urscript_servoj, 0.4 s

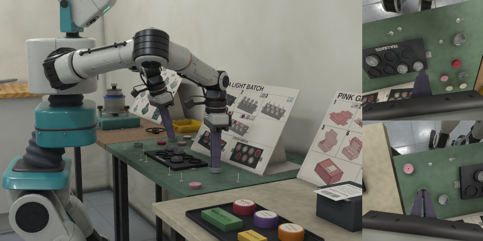R joints 108 43 -123 95 -78 69 -134, 489 -252 847, 0 0 -100, 0 100 0, 6. L joints 87 35 -93 125 -110 92 -75, 408 121 871, 28 7 -96, -26 97 0, 0. Torso joints 320. Base. Camera 146 -1644 1242, 17 97 -18, 99 -17 -1
servoj([1.8908, 0.7530, -2.1458, 1.6632, -1.3571, 1.2067, -2.3361]) # right
rq_move(243) # right
servoj([1.5267, 0.6124, -1.6184, 2.1745, -1.9250, 1.6027, -1.3162]) # left
rq_move(255) # left
set_torso([0.320])
set_base([0.000, 0.000, 0.0000])

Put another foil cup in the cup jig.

servoj([1.8878, 0.5388, -2.1049, 1.6873, -1.3230, 1.1861, -2.1129]) # right
rq_move(237) # right
servoj([1.5440, 0.8979, -1.5763, 2.1092, -1.7724, 1.5405, -1.6674]) # left
rq_move(254) # left
set_base([0.000, 0.000, 0.0001])
